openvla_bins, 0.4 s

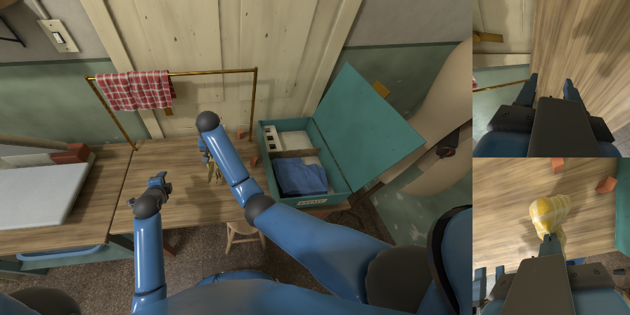R -95 -10 790, -2 46 89, 100 -2 3, 3. L -300 97 772, -14 -24 96, 11 96 25, 54. Base. Head -6 53. Camera 829, 0 -61 -79

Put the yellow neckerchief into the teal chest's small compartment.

128 112 126 144 137 151 5 128 128 128 128 128 128 145 128 128 128 128 128
